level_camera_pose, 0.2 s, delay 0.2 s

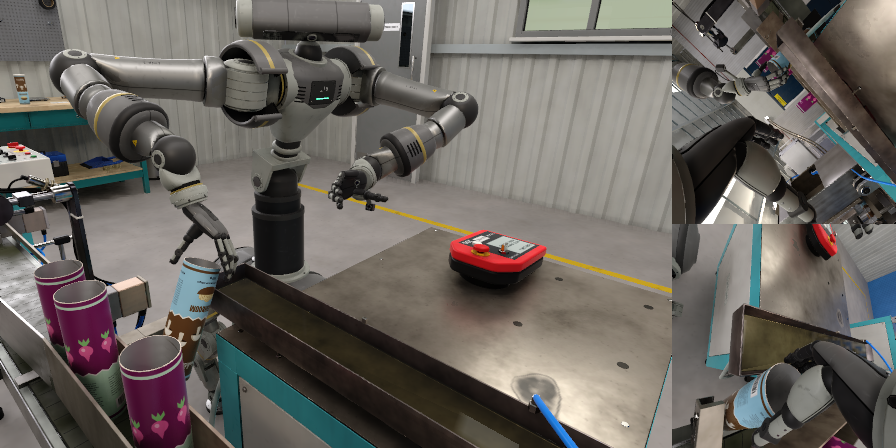R -236 359 713, -28 91 -30, 96 29 1, 81, tips 13 -10 103, 18 89 104, 3 89 106, -11 90 102, -24 88 86. L 58 270 844, 39 0 -92, 92 0 39, 81, tips 13 10 103, 18 -89 104, 3 -90 105, -11 -90 102, -24 -88 86. Camera 530, 1 35 93, 100 -2 0
R441590428472591470596529501081t500500500i500500500m500500500r500500500l500500500 L515567461539500408592500539081t500500500i500500500m500500500r500500500l500500500

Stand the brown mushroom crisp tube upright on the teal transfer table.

R441590428472591470596529501066t500513501i500490501m500492499r500490500l501495503
